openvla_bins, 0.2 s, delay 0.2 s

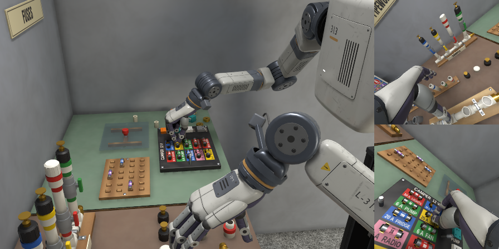R -37 52 1194, -2 89 46, -100 1 -7, 0, tips 14 39 125, 17 51 125, 6 44 68, -10 41 61, -21 40 55. L 42 189 563, 0 89 45, 99 -5 10, 96, tips 15 12 123, 21 -106 124, 4 -106 125, -13 -107 122, -28 -104 102. Base. Camera 629, 0 -89 -46

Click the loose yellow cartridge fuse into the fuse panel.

124 109 116 128 126 132 1 127 120 130 127 135 130 128 128 129 128 128 128 128 128 128 128 128 128 128 128 128 255 128 128 128 128 128 128 128 128 128 128 128 128 128 128 128 128 128 128
